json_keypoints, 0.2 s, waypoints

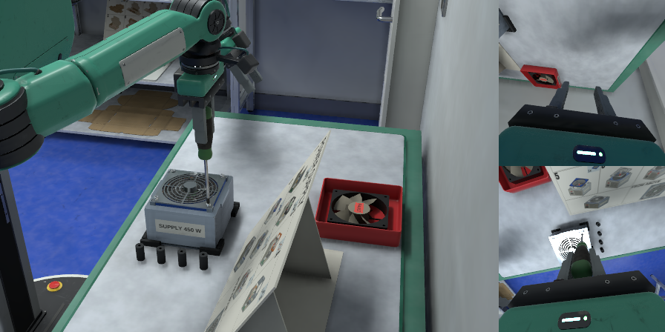R 557 -185 264, 2 1 -100, -5 -100 -1, 29. L 563 184 202, 57 -5 -82, 8 100 0, 50. Base. Camera 859 -1146 795, -19 84 -52, 98 22 0
{"right": {"points": [555.6, -185.4, 383.5, 558.7, -160.3, 263.7, 556.2, -209.1, 263.4]}, "left": {"points": [495.0, 189.3, 300.7, 566.3, 218.6, 202.1, 560.6, 148.5, 202.4]}, "base": [0.0, 0.0, 0.000]}

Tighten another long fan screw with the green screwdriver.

{"right": {"points": [556.7, -186.0, 381.7, 562.1, -177.0, 261.7, 552.3, -194.4, 261.7]}, "left": {"points": [495.1, 189.1, 300.4, 566.3, 218.3, 201.8, 560.6, 148.2, 202.1]}, "base": [0.0, 0.1, 0.000]}
